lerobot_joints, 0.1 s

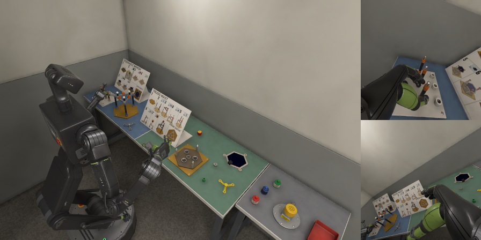R joints -14 39 73 122 -66 91 -132, 277 -380 377, 23 92 -31, 97 -25 0, 96, tips 15 -12 123, 21 106 124, 4 106 125, -13 107 122, -28 104 102. L joints 17 22 23 80 -25 -55 108, 525 620 83, 75 23 -62, 30 -96 0, 28, tips 15 -26 125, 23 -68 125, 6 -68 125, -10 -40 66, -21 -39 60. Torso joints 440. Base. Camera -196 -995 1141, 57 54 -63, 71 -70 4
{"right_j1.pos": -14.3, "right_j2.pos": 39.0, "right_j3.pos": 72.6, "right_j4.pos": 122.1, "right_j5.pos": -66.4, "right_j6.pos": 90.8, "right_j7.pos": -132.4, "right_grip.pos": 100, "right_thumb_x.pos": 14.9, "right_thumb_y.pos": -12.1, "right_thumb_z.pos": 123.0, "right_index_x.pos": 21.1, "right_index_y.pos": 105.7, "right_index_z.pos": 124.2, "right_middle_x.pos": 4.0, "right_middle_y.pos": 106.3, "right_middle_z.pos": 125.3, "right_ring_x.pos": -12.5, "right_ring_y.pos": 106.7, "right_ring_z.pos": 121.6, "right_little_x.pos": -28.1, "right_little_y.pos": 104.4, "right_little_z.pos": 102.2, "left_j1.pos": 16.8, "left_j2.pos": 21.7, "left_j3.pos": 22.9, "left_j4.pos": 79.7, "left_j5.pos": -25.0, "left_j6.pos": -55.1, "left_j7.pos": 107.9, "left_grip.pos": 29, "left_thumb_x.pos": 15.2, "left_thumb_y.pos": -25.8, "left_thumb_z.pos": 124.7, "left_index_x.pos": 23.4, "left_index_y.pos": -68.5, "left_index_z.pos": 125.3, "left_middle_x.pos": 6.3, "left_middle_y.pos": -68.5, "left_middle_z.pos": 125.1, "left_ring_x.pos": -10.0, "left_ring_y.pos": -40.3, "left_ring_z.pos": 65.9, "left_little_x.pos": -21.3, "left_little_y.pos": -38.8, "left_little_z.pos": 59.5, "t1.pos": 440.0, "forward.pos": 0.0, "left.pos": 0.0, "turn_left.pos": 0.0}

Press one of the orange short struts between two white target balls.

{"right_j1.pos": -14.3, "right_j2.pos": 39.0, "right_j3.pos": 72.6, "right_j4.pos": 122.1, "right_j5.pos": -66.4, "right_j6.pos": 90.8, "right_j7.pos": -132.4, "right_grip.pos": 100, "right_thumb_x.pos": 14.9, "right_thumb_y.pos": -12.0, "right_thumb_z.pos": 123.1, "right_index_x.pos": 21.1, "right_index_y.pos": 105.6, "right_index_z.pos": 124.2, "right_middle_x.pos": 3.9, "right_middle_y.pos": 106.3, "right_middle_z.pos": 125.3, "right_ring_x.pos": -12.6, "right_ring_y.pos": 106.7, "right_ring_z.pos": 121.6, "right_little_x.pos": -28.2, "right_little_y.pos": 104.3, "right_little_z.pos": 102.2, "left_j1.pos": 17.5, "left_j2.pos": 21.8, "left_j3.pos": 22.5, "left_j4.pos": 77.9, "left_j5.pos": -25.2, "left_j6.pos": -54.0, "left_j7.pos": 108.2, "left_grip.pos": 29, "left_thumb_x.pos": 15.3, "left_thumb_y.pos": -25.6, "left_thumb_z.pos": 124.8, "left_index_x.pos": 23.4, "left_index_y.pos": -68.3, "left_index_z.pos": 125.3, "left_middle_x.pos": 6.5, "left_middle_y.pos": -68.5, "left_middle_z.pos": 125.4, "left_ring_x.pos": -9.8, "left_ring_y.pos": -40.4, "left_ring_z.pos": 66.0, "left_little_x.pos": -20.6, "left_little_y.pos": -38.9, "left_little_z.pos": 59.1, "t1.pos": 440.0, "forward.pos": 0.0, "left.pos": -0.2, "turn_left.pos": 0.0}
